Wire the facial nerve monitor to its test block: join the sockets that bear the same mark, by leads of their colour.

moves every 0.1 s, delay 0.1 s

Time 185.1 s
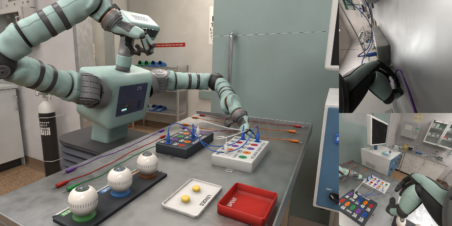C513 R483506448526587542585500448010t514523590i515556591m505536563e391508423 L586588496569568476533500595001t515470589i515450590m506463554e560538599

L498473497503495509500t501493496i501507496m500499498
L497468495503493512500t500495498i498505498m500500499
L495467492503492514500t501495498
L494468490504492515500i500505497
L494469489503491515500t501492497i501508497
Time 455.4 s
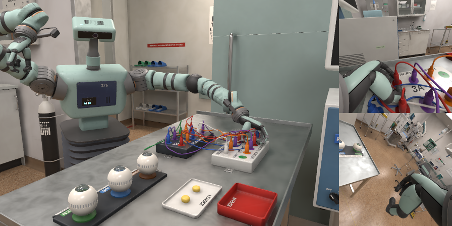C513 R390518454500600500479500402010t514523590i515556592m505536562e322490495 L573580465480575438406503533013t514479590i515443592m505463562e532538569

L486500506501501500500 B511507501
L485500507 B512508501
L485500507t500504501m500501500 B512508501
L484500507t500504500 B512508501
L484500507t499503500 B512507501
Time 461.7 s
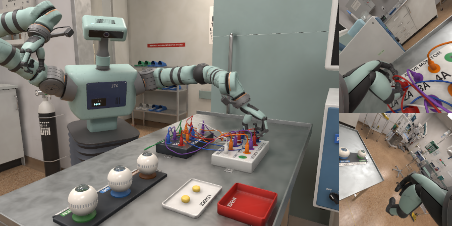C513 R402519446500600500480500402010t514523590i515556592m505536562e336490488 L574573466498600495406500534000t514471591i522454592m505463558e537525550

hold
Lt504487493i497512492
hold
Lt504485492i503513492m500500499
hold
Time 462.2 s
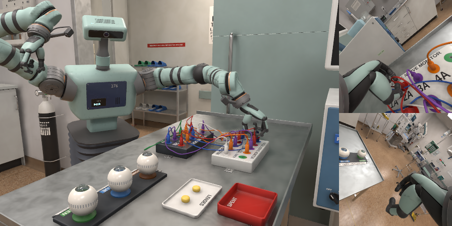C513 R402519446500600500480500402010t514523590i515556592m505536562e336490488 L573573466498600495406500534001t514472591i516453592m505463557e537525550

Lt504484491i502514491
hold
Lt503483490i503515490
hold
Lt503481489i503516489m500500499
hold
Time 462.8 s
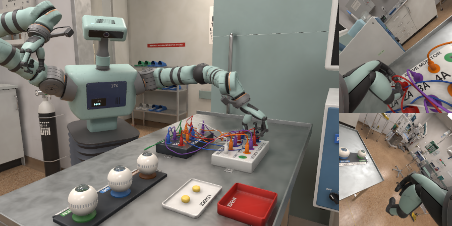C513 R402519446500600500480500402010t514523590i515556592m505536562e336490488 L573573466498600495406500534001t515472591i516453592m505463556e537525550

L500501501
Lt504480488i504517488
L500503501
L500505500t504479487i504518487m500499499
L501506501
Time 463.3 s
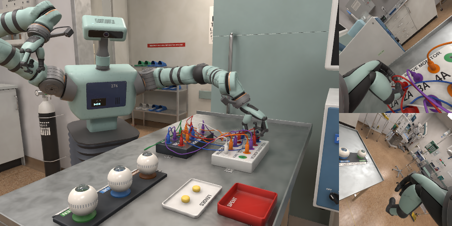C513 R402518447500600500480500402010t514523590i515556592m505536562e336489488 L573573465498600495406500534001t515472591i515453592m505463555e537526550

L501508501t503478486i505519486
L501510501t503477485i505520485
L501511501
L501513500
L501515500t503476484i505521484m500500499
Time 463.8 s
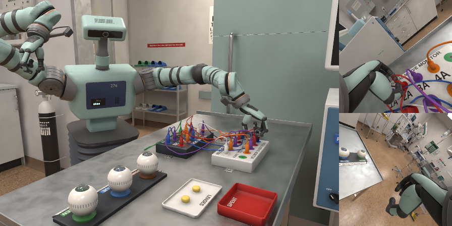C513 R402518447500600500480500402010t514523590i515556592m505536562e336489487 L573574466498600494406500534002t515472590i516453591m505462555e537526550

L501516500
L501517500t503475483i505522483
L500516501501500500500
R502499500 L501500500500500500500
L501500500501500500500
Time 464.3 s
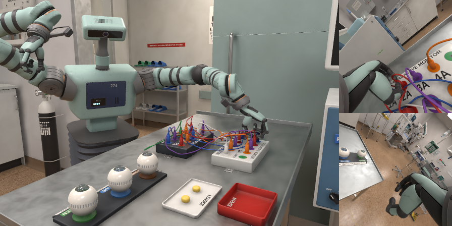C513 R402519447500600500480500402010t514523590i515556592m505536562e336490487 L574574466498600494406500534002t515472590i516453591m505462554e537527549

Lt503474482i505523482m500500499
hold
hold
hold
L499501501t503481488i504518488
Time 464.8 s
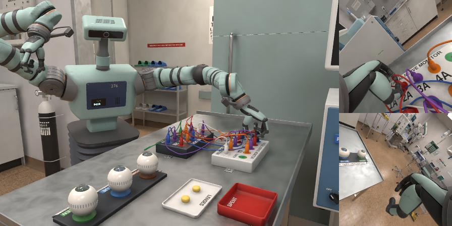C513 R402519446500600500480500402010t514523590i515556592m505536562e336490487 L574574465498600495406500534001t515472591i516453592m506462553e537526550

L499500501t501494497i501506497
Lt500501500i500499500
Lt500502500
L500498504498500501500t500502500i500497500
L501495507496500501500t500503500i500497500
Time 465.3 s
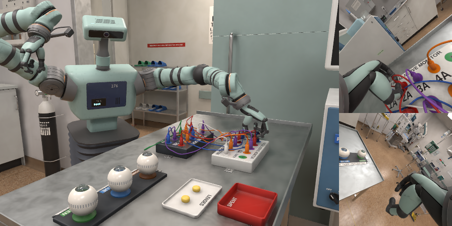C513 R402519446500600500480500402010t514523590i515556592m505536562e336490488 L574574466497600493406500534004t515474591i516451592m506462553e538526551

L502491511493500502500t500505500i499493500m500500502
L504487514491500504500t500501500i499497500m500500505
L505482516488500505500t500502500i499495500
L503476516485500505500m500500505
L496470515485500505500m500500504
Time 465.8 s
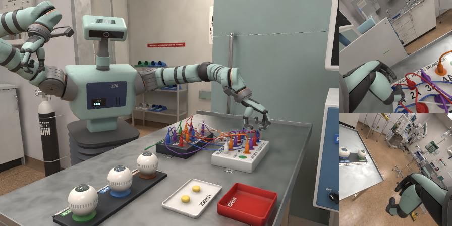C513 R403519446500600500480500402010t514523590i515556592m505536562e335490488 L576566472491596474406501534010t514477591i515445592m506463558e545523566

L486467513486499505500m500501504
L468476508493497503500
L452489504501496501500
L445496501505496499500e494486489
L445498501506497499500
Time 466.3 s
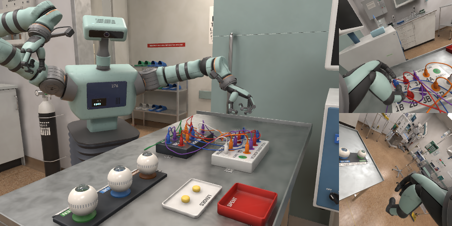C513 R403519446500600500480500402010t514523590i515556592m505536562e336489488 L557556475490593464404501528011t515477591i514444592m506464562e546516573

L445499502505497499500
L445501502505497499500
L446505501505497499500
L449510501505497499500
L457514501505497500500
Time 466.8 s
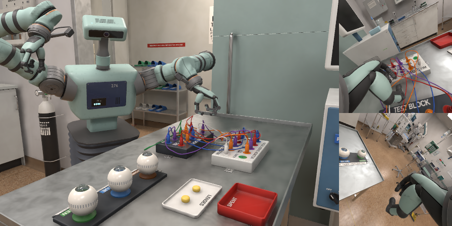C513 R403519446500600500480500402010t514523590i515556592m505536562e336489488 L528559476494596471403501523011t515477591i514444592m506464562e540511562

L468517501504498500500
L480516502502499500500
L488512502501499500500
L495506501
L499501501
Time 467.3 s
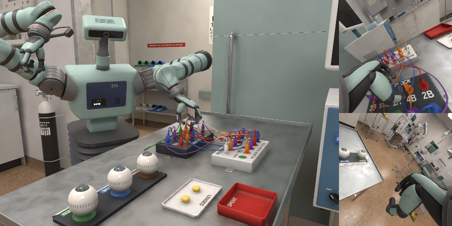C513 R402519446500600500480500402010t514523590i515556592m505536562e336489488 L518567477495597475402500520011t515477591i514444592m506464562e536511555

hold
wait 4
L502499501
hold
hold
hold
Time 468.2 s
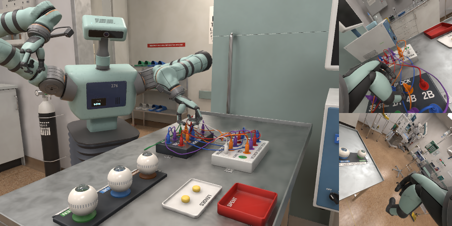C513 R402519446500600500480500402010t514523590i515556592m505536562e335489488 L518567476495597475402500520011t515477591i514444592m506464562e537512555

L499498501500504500500t500502500i500498500
L499498501500508500500
L500499500500511500500
L501499500500514500500
L500499500499517500500
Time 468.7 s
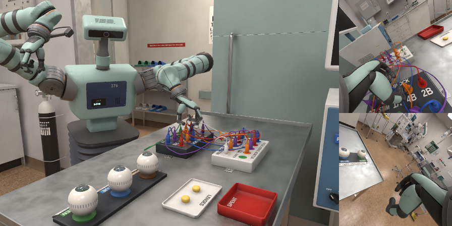C513 R402519446500600500480500402010t514523590i515556592m505536562e335489488 L518567476491597477407500536013t514479591i514442592m506464562e539514558

L500498499499518500500
L500498499500518500500
L499499499500518501500
L499499499499518501500
L499499499499518500500
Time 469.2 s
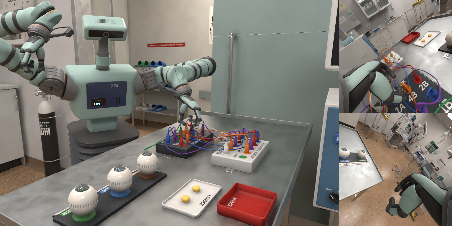C513 R402519446500600500480500402010t514523590i515556592m505536562e335489488 L518567475483597481424500566013t514479591i514442592m506464562e544519565

L500499499500518500500
L500500498500518500500
L499503497499518500500
L499507498500516500500
L499512499500510500500
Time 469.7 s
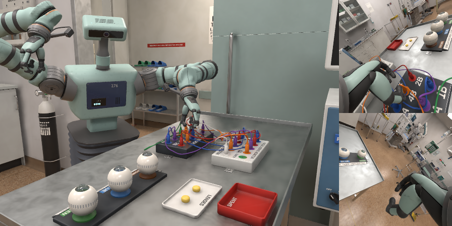C513 R403519446500600500480500402010t514523590i515556592m505536562e335489488 L517569474478597487450500587013t514479591i514442592m506464562e546523568

L499516501
L500515501e500506497
L499512501
L499508501
L500505501
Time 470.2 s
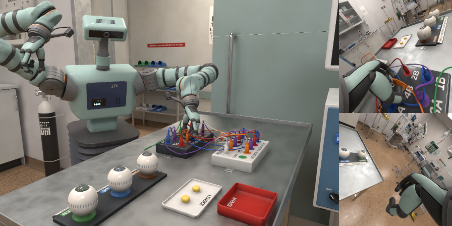C513 R403519446500600500480500402010t514523590i515556592m505536562e336490488 L517577473477597488453500588013t514479591i514442592m506464562e546526568

L500502501
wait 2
Lt500497500i500503500
Lt500495500i500505500
Li500505500
Li501505500
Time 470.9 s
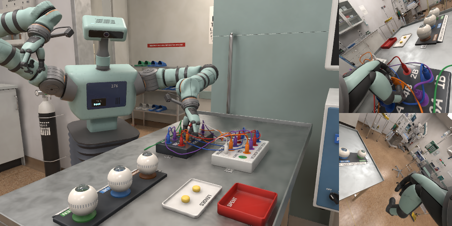C513 R403519446500600500480500402010t514523590i515556592m505536562e336490488 L517578473477597488453500588008t514476591i514445592m506464562e546527568

Lt500498500i501505500
Lt500503500i501505500
Li501505500
Li500505500
hold
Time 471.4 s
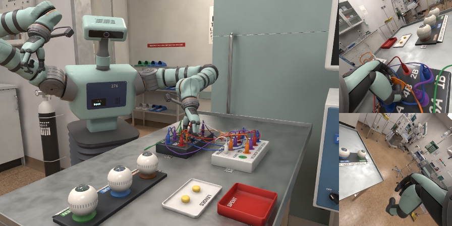C513 R403519446500600500480500402010t514523590i515556592m505536562e336490488 L517578473477597488453500588006t514477591i516453592m506464562e546527568

Lt501493497i501506496
Lt502484492i503513490m500500498
Lt503477487i505519484m500500497
L499498502t503477485i505521481
Lt503475484i506523480m500500497
